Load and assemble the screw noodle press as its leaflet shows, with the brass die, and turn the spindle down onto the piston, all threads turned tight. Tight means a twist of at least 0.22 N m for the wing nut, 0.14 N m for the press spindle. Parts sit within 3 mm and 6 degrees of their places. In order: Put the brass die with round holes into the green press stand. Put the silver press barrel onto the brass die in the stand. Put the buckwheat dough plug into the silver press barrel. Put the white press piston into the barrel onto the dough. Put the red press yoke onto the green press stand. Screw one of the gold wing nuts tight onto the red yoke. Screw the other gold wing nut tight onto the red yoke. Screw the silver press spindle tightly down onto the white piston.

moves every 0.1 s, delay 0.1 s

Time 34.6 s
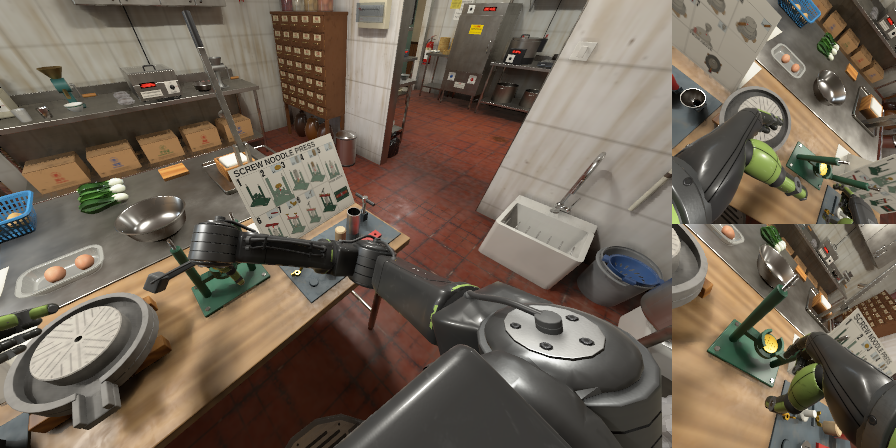C543 R438615338505599513442492581046t516505625i515588626m506543574r490541565l479539560e522598327 L384585291542547578585449484096t515512623i521394624m504394625r487393622l472396602e383595189

R531499518501515512500
R531499519502515512500r500500501
R530499519503515511500
R530500519503515511500
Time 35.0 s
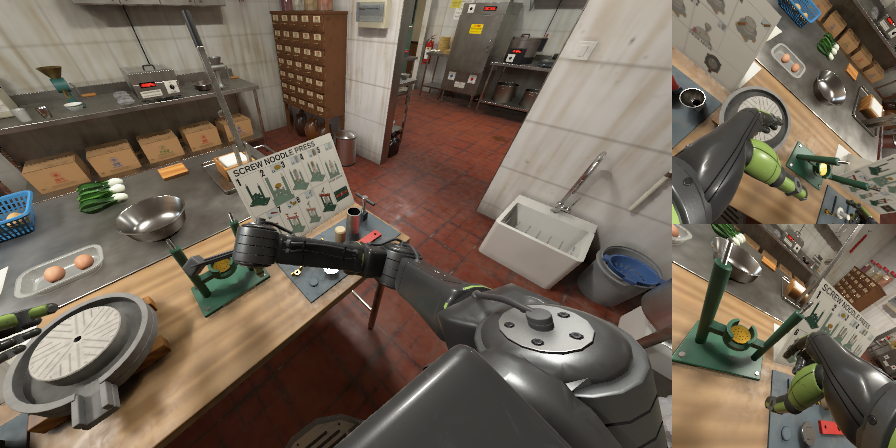C543 R450615346490598516464482591046t516505625i515588626m506543574r490540566l479539560e536603326 L384585291542547578585449484096t515512623i521394624m504394625r487393622l472396602e383595189

R530500519502515512500
R531500519502515512500
R531500518503515512500
R531500518503515512500
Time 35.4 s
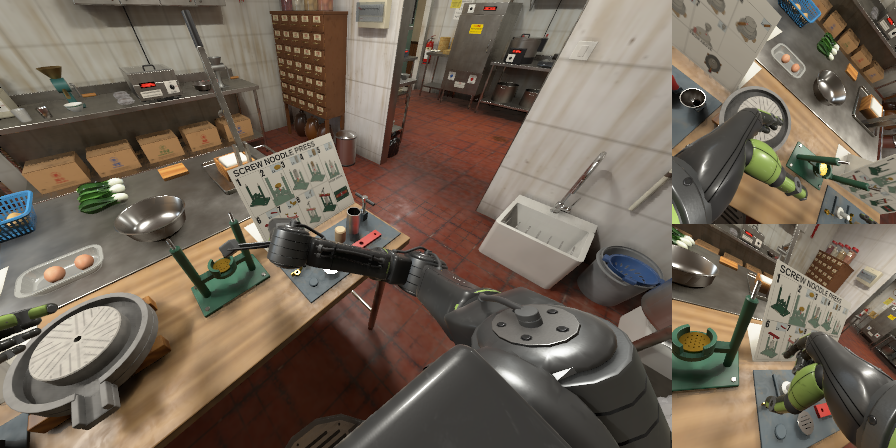C543 R463615354477595523489474596046t516505625i515588626m506543574r490540566l479539560e549606323 L384585291542547578585449485096t515512623i521394624m504394625r487393622l472396602e382595189

R530500518503514512500
R530500518502514512500
R530500518502515512500
R530500518503515512500
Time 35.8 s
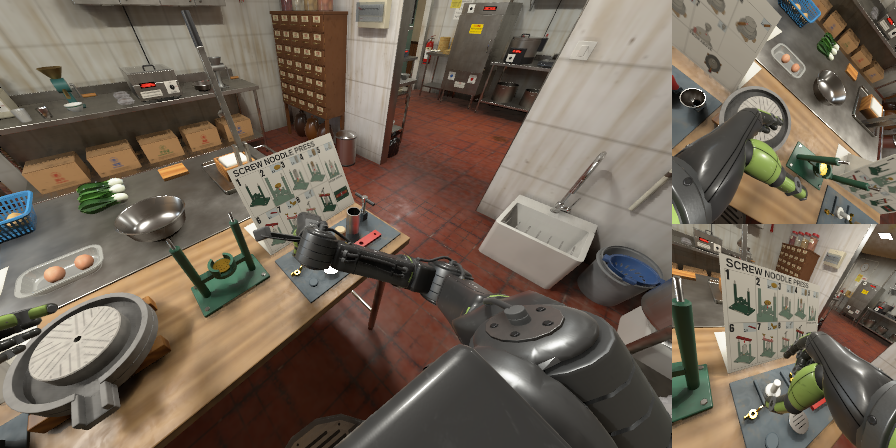C543 R475615363466588532515471595046t516505625i515588626m506543574r490540566l479539560e560609318 L384585291542547578585449485096t515512623i521394624m504394625r487393622l472396602e382595189

R529500518503515512500
R529500518502515512500e518501491
R529500518502515512500e517500491
R530500518503515512500e515501490
